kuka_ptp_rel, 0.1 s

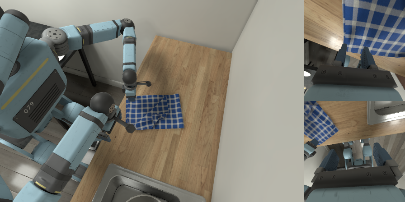R joints 101 23 -84 104 -77 98 -98, 510 -40 266, 0 0 -100, 0 -100 0, 94. L joints 72 56 -82 124 77 -90 88, 461 259 48, 0 0 -100, 34 -94 0, 40. Torso joints 298. Camera 749 -289 944, -16 52 -84, 95 32 2

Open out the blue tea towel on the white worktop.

L: PTP_REL {A1 -0.65, A2 -0.23, A3 -0.31, A4 -0.23, A5 -0.81, A6 0.48, A7 0.07}
